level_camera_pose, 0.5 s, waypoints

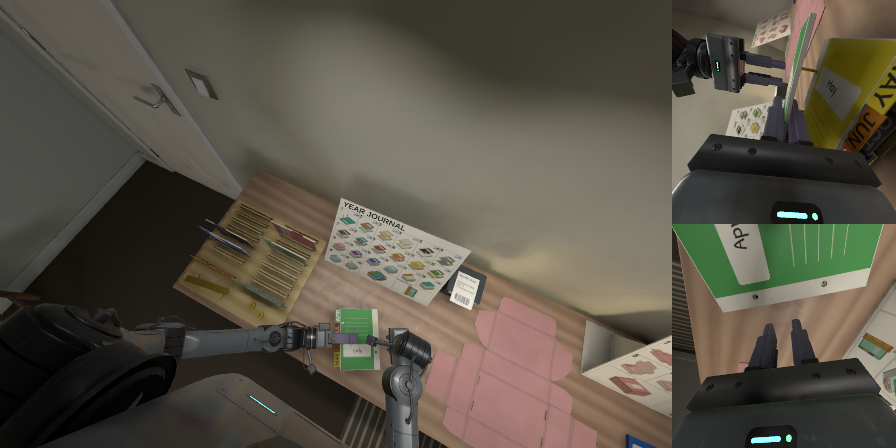R 177 882 -58, -4 100 0, 1 0 100, 24. L 58 888 -43, 100 8 -1, -8 100 0, 8. Base. Head 29 68. Camera 982, 0 93 37, 100 0 0
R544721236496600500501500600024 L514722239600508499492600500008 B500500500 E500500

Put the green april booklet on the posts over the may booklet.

L515729239598519499481598500005
